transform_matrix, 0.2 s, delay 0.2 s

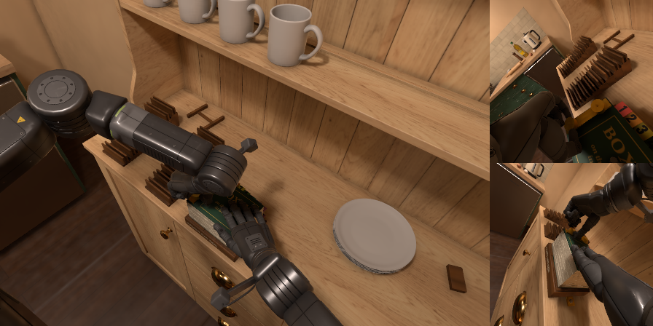R 392 -148 65, 18 21 -96, 59 76 27, 29, tips 56 104 74, 27 143 97, 4 153 102, -18 145 98, -40 123 85. L 432 3 111, 0 0 -100, -15 -99 0, 10, tips 17 -28 106, 18 -63 108, 7 -43 71, -10 -40 63, -21 -40 57. Base. Camera 120 -296 726, 57 31 -76, 51 -86 3
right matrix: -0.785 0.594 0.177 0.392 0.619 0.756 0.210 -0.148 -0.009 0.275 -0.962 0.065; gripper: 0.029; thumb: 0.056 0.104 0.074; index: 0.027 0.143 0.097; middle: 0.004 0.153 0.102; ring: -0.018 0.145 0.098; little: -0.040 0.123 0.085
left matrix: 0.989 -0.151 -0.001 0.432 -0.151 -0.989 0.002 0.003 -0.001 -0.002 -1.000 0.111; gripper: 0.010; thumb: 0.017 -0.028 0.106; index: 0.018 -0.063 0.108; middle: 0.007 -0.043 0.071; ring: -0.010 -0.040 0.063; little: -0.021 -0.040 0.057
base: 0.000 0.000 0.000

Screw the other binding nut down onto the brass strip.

right matrix: -0.782 0.610 0.129 0.390 0.623 0.765 0.165 -0.150 0.002 0.209 -0.978 0.054; gripper: 0.014; index: 0.027 0.143 0.098; middle: 0.004 0.130 0.121; ring: -0.018 0.145 0.097; little: -0.040 0.122 0.086
left matrix: 0.811 -0.585 0.005 0.434 -0.585 -0.811 -0.003 0.004 0.006 0.000 -1.000 0.111; gripper: 0.000; thumb: 0.018 -0.034 0.104; index: 0.019 -0.054 0.104; middle: 0.007 -0.043 0.067; ring: -0.010 -0.040 0.060; little: -0.021 -0.040 0.054
